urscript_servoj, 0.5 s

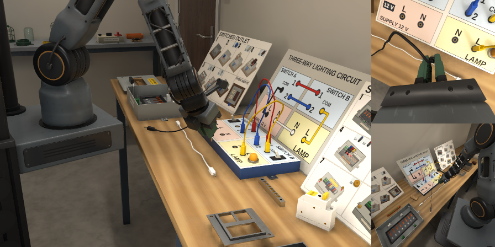R joints 49 28 130 80 31 -137, 384 -227 87, 54 16 -82, 26 -97 -1, 11. Torso joints 564. Base. Camera -266 -1045 492, 54 77 -35, 82 -57 1
servoj([0.8557, 0.4819, 2.2669, 1.3882, 0.5498, -2.3925])
rq_move(226)
set_torso([0.564])
set_base([0.000, 0.000, 0.0000])

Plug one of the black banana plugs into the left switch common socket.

servoj([0.5905, 0.5355, 2.1883, 1.8280, 0.4920, -2.4775])
rq_move(255)
set_base([0.000, 0.000, 0.0002])
